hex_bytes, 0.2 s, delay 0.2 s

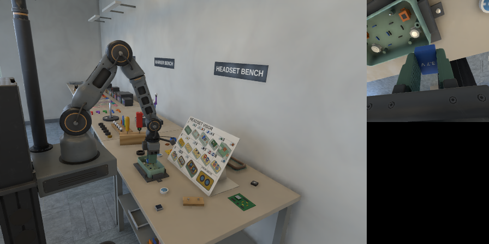R -133 493 970, -4 100 3, 32 4 -95, 27. Base. Camera 610, 1 29 96, 100 -5 0

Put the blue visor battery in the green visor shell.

8546348BA80F7CD70FBE2800800800
